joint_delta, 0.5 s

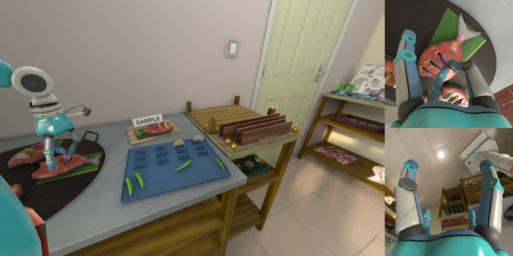R joints 88 102 -56 123 122 -104 -42, 301 -379 423, 0 0 -100, 0 100 0, 126, tips 0 -73 123, 72 0 123, 0 72 123, -72 0 123. L joints -51 81 18 110 -102 61 -35, 173 599 63, 0 1 -100, 78 -62 0, 0, tips 0 7 123, 76 0 122, 0 -6 123, -75 0 122. Torso joints 530. Base. Head 40 27. Camera 146 59 334, 68 57 -45, 64 -77 0

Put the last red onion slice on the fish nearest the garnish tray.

R500501500500500500500500i500500500 L500495492495496493487500t500491495i500500500m500514492r499500500 B500500500
